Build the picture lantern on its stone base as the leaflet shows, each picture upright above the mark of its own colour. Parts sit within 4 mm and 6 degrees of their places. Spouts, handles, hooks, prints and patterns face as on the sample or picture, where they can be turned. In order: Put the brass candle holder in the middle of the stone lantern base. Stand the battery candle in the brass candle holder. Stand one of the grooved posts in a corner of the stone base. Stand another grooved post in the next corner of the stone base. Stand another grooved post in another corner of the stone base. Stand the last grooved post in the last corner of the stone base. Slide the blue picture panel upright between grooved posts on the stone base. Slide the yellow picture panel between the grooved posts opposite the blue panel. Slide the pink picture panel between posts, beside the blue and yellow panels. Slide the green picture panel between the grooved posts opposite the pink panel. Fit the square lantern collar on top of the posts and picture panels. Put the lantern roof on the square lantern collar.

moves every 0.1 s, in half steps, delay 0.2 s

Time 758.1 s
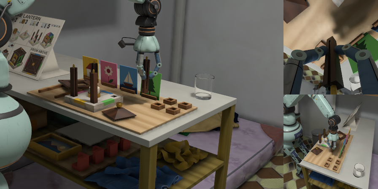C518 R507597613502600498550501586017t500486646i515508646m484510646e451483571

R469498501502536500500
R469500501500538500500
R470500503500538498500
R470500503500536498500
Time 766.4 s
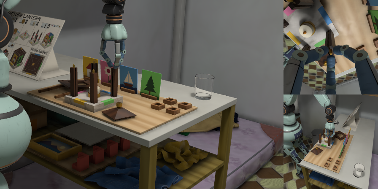C518 R480588615504600499598496481009t500487647i511506647m489506647e434469567

Rt500501499m505497499
Rt500505497i494497496m506496496
Rt500510494i487492491m513492491
Rt500516491i481489486m519489486
Rt500516491i481489487m519489486
R499502502i482489488
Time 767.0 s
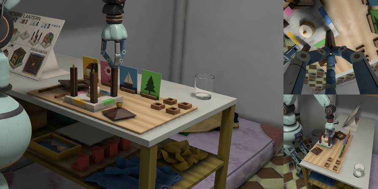C518 R480588615504600499598496481001t500492646i508505646m493504646e434469567

R500508502
R500512502t500510495i488492492m513493492
R500518500
R498522500i487491492m514492491
R498528499t500512494i485491490m515491490
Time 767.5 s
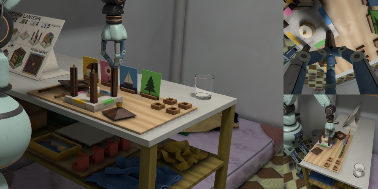C518 R480588615504600499598496481001t500492646i508505646m493505646e434469567

R500534498498500500500t500512493i484490489m516490489
R500534498t500513493i483489488m517489488
R500532500t500513493i482488488m518488488
R500526500
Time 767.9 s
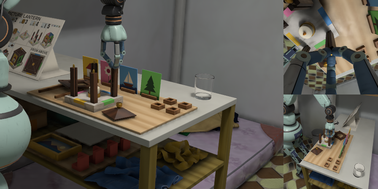C518 R480589615505600500598495481001t500493645i508506645m493505645e434469567

R502516500
R502508500
R502500501
R500496502
R500496502
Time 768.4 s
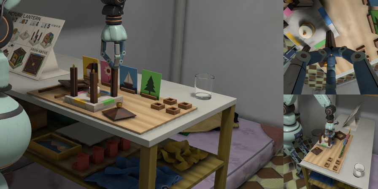C518 R480589615504600499598496481001t500492646i508505646m493504646e434469567

Rt500507496i491495494m509495494
R500498500t500499500i500501500m500501500
Rt500497500i502502500m498502500
Rt500496500i504502500m496503500
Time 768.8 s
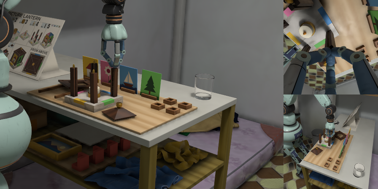C518 R480588615504600499598496481000t500492646i507505646m493503646e434469567

Rt500492500i507504500m493504500
Rm493504500
Ri505502501m495503501
hold
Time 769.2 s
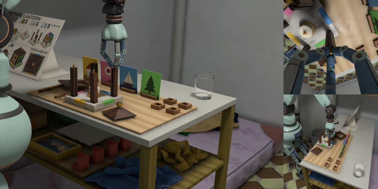C518 R480588615504600499598496481012t500486646i512508646m488507646e434469567

hold
hold
R497482497
R494468493500498500500
R483472479500486502500
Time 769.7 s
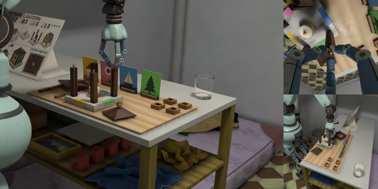C518 R480588615504600499598496481019t500483646i515509647m485509647e433468566

R471486466500472502500
R463494457499464502500
R458498452499462504500
R458500452499464504500
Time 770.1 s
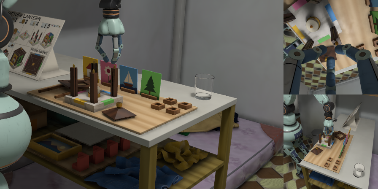C518 R475583610504600500600496495019t500483646i515509647m485509647e428463560

R460502452499464504500
R463506457501466504500
R469514464501472504500
R480524478499484502500
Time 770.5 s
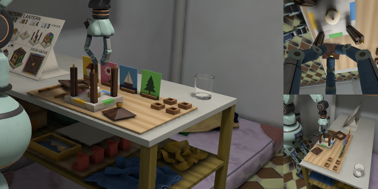C518 R466583599501600500597499523019t500483646i515509647m485509647e423459554

R494528491
R500520500
R500508500500500500500
hold
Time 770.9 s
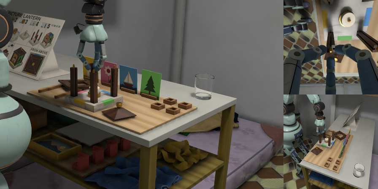C518 R463588595500600500594500533019t500483646i515509647m485509647e424459555

hold
Rt500504501i496498500m505497500
hold
Rt500504500i495497500
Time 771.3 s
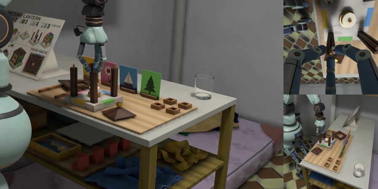C518 R463588595500600500594500533019t500483646i515509647m485509647e424459555

Rt500506500i495497500m505497500
Rt500506500i495497500m505497500
Ri495497500m505497500
Rt500504500i495497500m501499500
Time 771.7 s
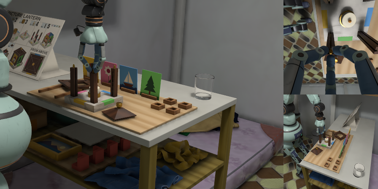C518 R463588595500600500594500533007t500489647i510506647m490506647e424459555

Rt500504498i495497497m506497497
Rt500510494i488493491m513493491
Rt500515491i482490486m520489486
Rt500510494i488493492m514492491
R501500498t500504498i494497497m507496496
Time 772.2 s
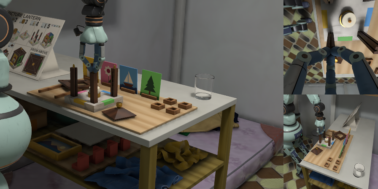C518 R463588595500600500594500533000t500493646i507504646m493504646e424459555

R505502495
R505506495
R503510495
R501516496
R500522498i493496496
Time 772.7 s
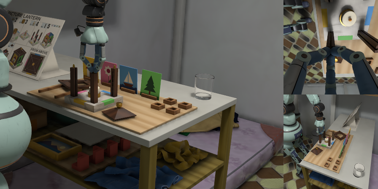C518 R464588595500600500594500533001t500491647i508504647m493504646e424459555

R498528499t500506497i492496496m508495496
R498530499t500507497i491495495m510495495
R500530498t500508496i490494494m511494494
R500528498i489493494m512493494
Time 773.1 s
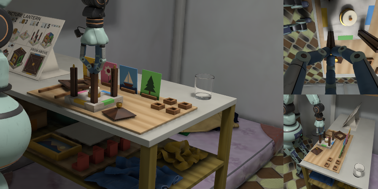C518 R464589594501600501594499533002t500492646i508505646m492504646e425460555

R500520500t500509496i488493493m513492493
R500510500t500510496i487492493
R500502500t500511495i486492492m514491492
R500496500t500512494i485491491m516491490
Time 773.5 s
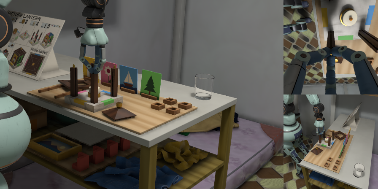C518 R464589594500600500594500533001t500492646i508505646m493504646e425460555

R500496502t500512493i484491490
R500496502t500508496i490494494m510494494
Rt500503499i497498498m503498498
Rt500499500i502501500m499501500
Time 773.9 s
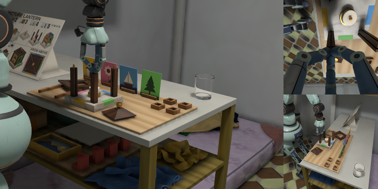C518 R464588594500600500594500533000t500492646i507504646m493504646e424459554

Rt500496500i504502500m497502500
Rt500494500i505503500m495503500
Rt500490500i508505501m492505500
Rt500493500i505503501
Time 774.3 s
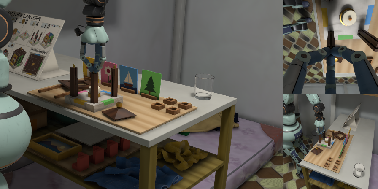C518 R464588594500600500594500533004t500490646i509505646m492505646e424459554

hold
Ri501501500
hold
hold
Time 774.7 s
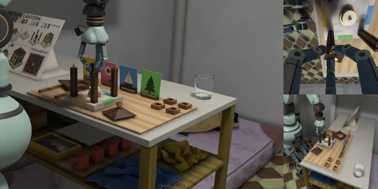C518 R464588594500600500594500533019t500482646i515509646m484509646e424459554

R503480503
R508460515500498500500t500499500i501500500m499500500
R523462544500488500500
R538476575500478500500
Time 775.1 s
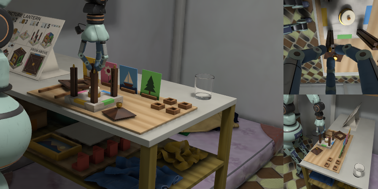C518 R465583596500600500594500533020t500482646i515509646m484509646e423458553

R548492593500474500500
R552500601500472500500
R551508603500472500500
R550514599502472500500
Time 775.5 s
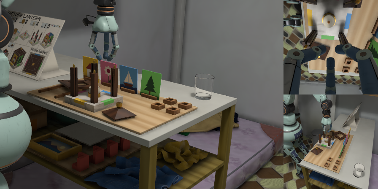C518 R474580615500600500586500550021t500481646i516509646m483509646e429465563

R549522597502472500500
R549530597502472500500
R546538592502474500500
R542540583502476500500
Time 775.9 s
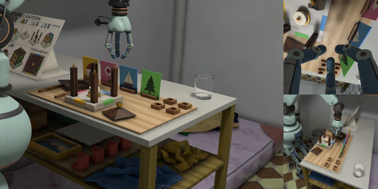C518 R485585636500600499574501568021t500481646i516509646m483509646e439479577

R533534564502480500500
R523524544502486500500
R511512522
hold
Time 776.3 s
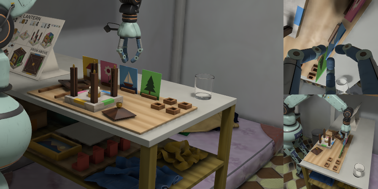C518 R492592651499600500563501578021t500481646i516509646m483509646e445494587

hold
hold
R500516502500500498500
R500534502
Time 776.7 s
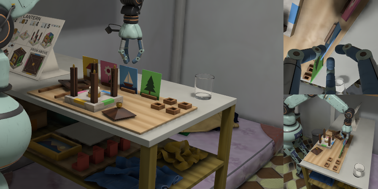C518 R492592652500600500562500578021t500481646i516509646m483509646e445494588

R503554503
R503566503
R503568503
R503558503t500504500i496498500m504498500
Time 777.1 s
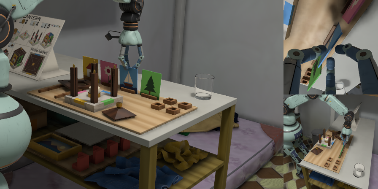C518 R493603652500600500562500578021t500481646i516509646m483509646e447500591

R502542501
R500528500t500504500
R500516500t500504500i496498500m504498500
Rt500504500i496498500m504498500
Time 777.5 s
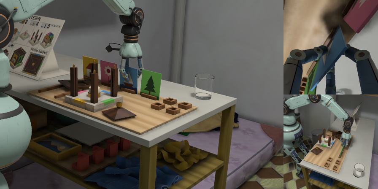C518 R493613653500600500562500578014t500485646i513507646m486508646e449506593

R500500500t500504500i496498500m504498500
Rt500504500i496498500m504498500
Rt500499500i496497500m504497500
Rt500499500i500499500m505497500
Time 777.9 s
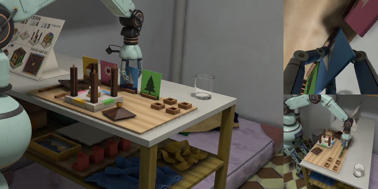C518 R493613653500600500562500578007t500489647i509506647m490506647e449506593

R500496500m505497500
R500480500t500507497i492495495m507495495
R497458497t500519489i477487483m521487482
R485434481t500530480i465480468m532481467
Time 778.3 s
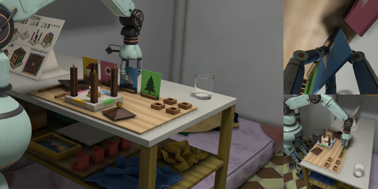C518 R493612653500600500562500578004t500487647i508505647m494504647e448505593

R471420464t500531478i464479464m534480464
R457418448
R449426438i466480465
R447428432
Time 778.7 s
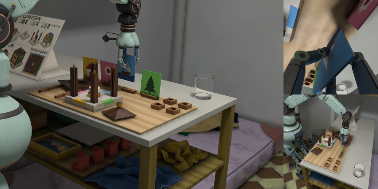C518 R488596646501600500562499578000t500491645i505503645m495503645e443489585

R447428430
R448432434498500500500
R451438440
R462462453
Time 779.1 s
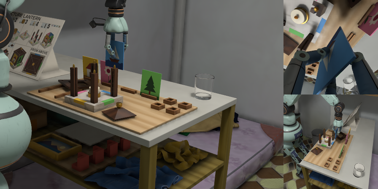C518 R476581631501600501562499578000t500491645i505503645m495503645e432471572

R474486469
R489500486
R497500497
hold
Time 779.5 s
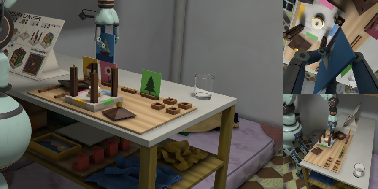C518 R470576624501600500562499578000t500491645i505504645m495503645e427465565

hold
R498506500500498500500
R498514500500496500500
R500516500
R500514502500498500500
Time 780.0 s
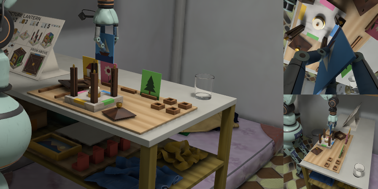C518 R470577624501600500562500579000t500491645i505504645m495503645e428466566

R500514502500498500500
R500512500
R500512500
R500510500
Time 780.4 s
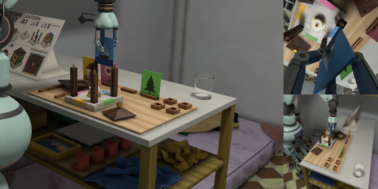C518 R470580624501600500560500580000t500491645i505504645m495503645e429467567

R500506500
hold
hold
R500514500
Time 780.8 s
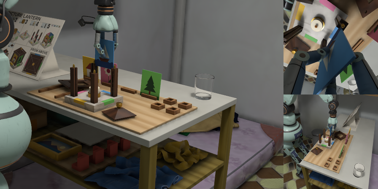C518 R470582624501600500560500580000t500491645i505504645m495503645e429467568

R500532500
R500548500
R500558500
R500562500
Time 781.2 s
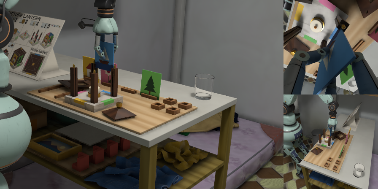C518 R470586624501600500560500580000t500491645i505504645m495503645e431469570

R500562500
R500558500
R500550500
R500540500
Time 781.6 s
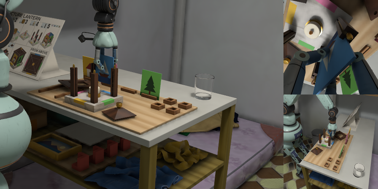C518 R470600624501600499560500580000t500491645i505504645m495503645e435475576

R500528500t500523485i472484475m527484475
Rt500508496i489494494m510494494
R498504500t500499500i501500500m499500500
Rt500497500i503501500m498501500
